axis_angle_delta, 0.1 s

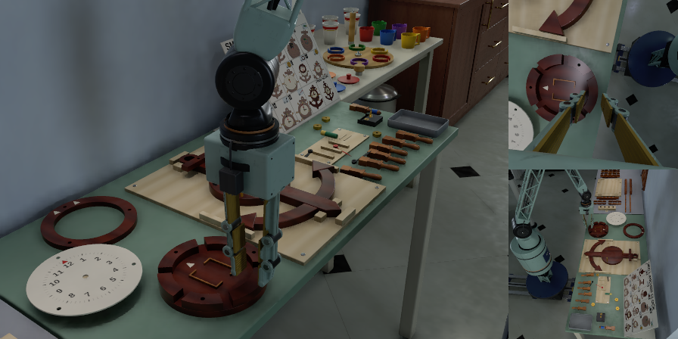R 515 272 61, 0 0 -100, -100 -6 0, 42. Base. Camera 34 898 657, 53 -71 -46, -80 -60 -1

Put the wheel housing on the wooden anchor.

position: 0.1 -0.1 -1.6; rotation: 0.97 0.20 -0.14 0.1
base: 0.0 0.0 0.0
